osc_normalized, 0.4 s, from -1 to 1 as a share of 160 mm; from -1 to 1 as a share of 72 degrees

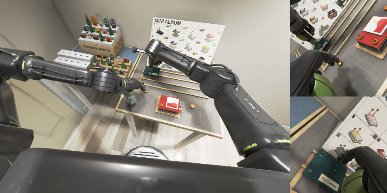R 637 5 62, -4 0 -100, 99 -15 -4, 92, tips 15 -7 125, 24 100 126, 6 100 125, -10 40 66, -21 39 60. L 382 81 99, 1 0 -100, -83 56 -1, 96, tips 15 12 123, 24 -106 124, 6 -106 125, -10 -40 66, -22 -39 60. Base. Head 5 57. Camera 94 8 547, 55 5 -84, 9 -100 0

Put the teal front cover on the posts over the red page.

[0.007, 0.061, -0.091, 0.000, 0.003, -0.011, -0.90, 0.000, 0.000, 0.000, 0.000, 0.000, 0.000, 0.000, 0.000, 0.000, 0.000, 0.000, 0.000, 0.000, 0.000, 0.000, -0.001, -0.001, 0.000, 0.000, 0.000, 0.000, -1.00, 0.000, 0.000, 0.000, 0.000, 0.000, 0.000, 0.000, 0.000, 0.000, 0.000, 0.000, 0.000, 0.000, 0.000, 0.000, 0.000, 0.000, 0.000, 0.000, 0.000]
